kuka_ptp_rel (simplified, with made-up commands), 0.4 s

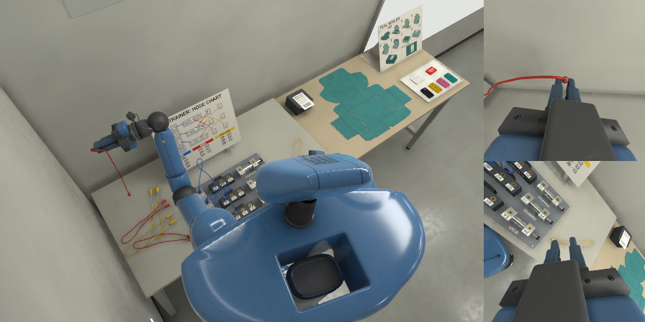R joints 31 -3 142 37 -109 -82, 434 -279 255, 60 30 -74, 79 -37 50, 22. L joints 9 48 106 -77 -99 98, 536 506 564, -2 97 -24, 31 23 92, 12. Torso joints 702. Base. Camera -262 286 1586, 49 -20 -85, -32 -95 4

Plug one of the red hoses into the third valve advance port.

L: PTP_REL {A1 0.80, A2 3.23, A3 -6.58, A4 7.47, A5 0.35, A6 -1.29}
L: GRIP(0.2)
